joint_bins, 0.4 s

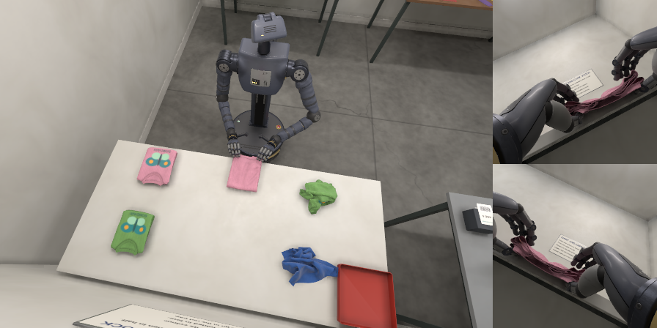R joints -2 10 -24 95 19 26 -11, 553 -64 13, 92 33 -21, 20 7 98, 33, tips 15 24 124, 21 71 125, 4 73 125, -13 70 122, -27 72 109. L joints 18 33 -60 95 -107 -49 136, 553 70 12, 92 -34 -21, -20 8 -98, 24, tips 16 -32 122, 21 -69 124, 4 -73 125, -13 -70 122, -28 -72 109. Torso joints 584. Base. Camera 1181 91 1298, -41 -7 -91, -17 99 1

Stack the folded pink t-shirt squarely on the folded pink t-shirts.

128 128 128 128 128 128 128 67 128 131 128 128 127 128 128 128 128 128 126 128 128 126 128 128 128 128 128 128 128 128 46 128 127 128 128 130 128 128 129 128 128 130 128 128 130 128 128 128 128 128
